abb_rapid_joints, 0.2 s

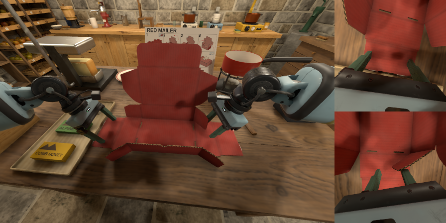R joints 130 51 -96 116 -79 70 -39, 475 -163 37, 2 33 -94, 98 18 9, 52. L joints 117 62 -85 109 -74 74 -50, 486 241 18, -3 -43 -90, -100 7 0, 99. Torso joints 307. Base. Head 0 46. Camera 223 -1 389, 69 0 -72, 0 -100 0
T_ROB_R: MoveAbsJ [129.8,51.5,-95.6,115.7,-79.1,69.9,-39.1], vmax, fine, tool0;
T_ROB_R: g_MoveTo 52.0;
T_ROB_L: MoveAbsJ [117.2,62.4,-84.8,109.1,-73.8,73.7,-50.0], vmax, fine, tool0;
T_ROB_L: g_MoveTo 99.1;
Set_torso [306.9];
Set_base [0.0,0.0,0.0];
Set_head [0.1,46.1];

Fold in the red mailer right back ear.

T_ROB_R: MoveAbsJ [131.2,44.9,-96.3,116.5,-81.2,71.7,-25.3], vmax, fine, tool0;
T_ROB_R: g_MoveTo 62.0;
T_ROB_L: MoveAbsJ [116.1,62.2,-85.8,109.1,-75.1,72.4,-49.0], vmax, fine, tool0;
T_ROB_L: g_MoveTo 99.7;
Set_base [0.0,-0.1,0.0];
Set_head [0.2,46.2];
